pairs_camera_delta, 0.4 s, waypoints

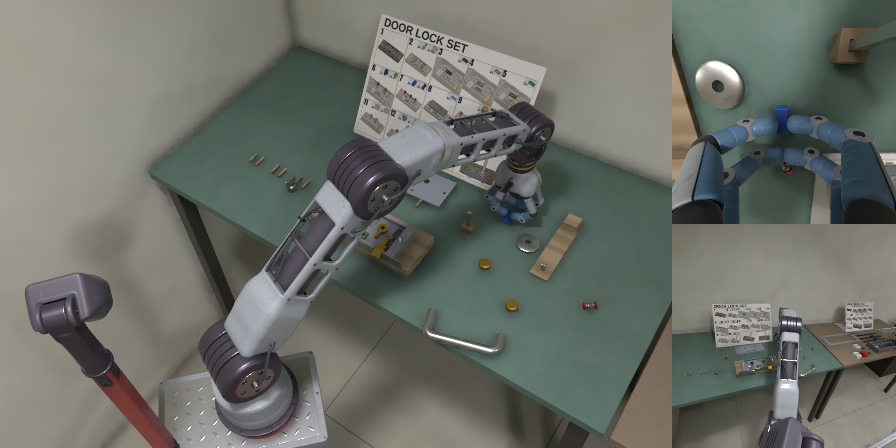R 393 -29 1437, 9 63 77, -80 -41 43, 8, tips 18 -13 131, 18 11 131, -18 6 129, -18 -6 130. Base. Camera 1143, -10 -63 -77

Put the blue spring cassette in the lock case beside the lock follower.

position x=-48 y=-42 z=-54 rotation rx=+0.1 ry=+0.1 rz=-0.1 grip=-8 thumb thumb_x=+0 thumb_y=+5 thumb_z=-2 index index_x=+0 index_y=-9 index_z=-5 middle middle_x=+0 middle_y=-4 middle_z=-2 ring ring_x=+0 ring_y=+4 ring_z=-2 | base forward=+0 left=+0 turn_left=+0.0
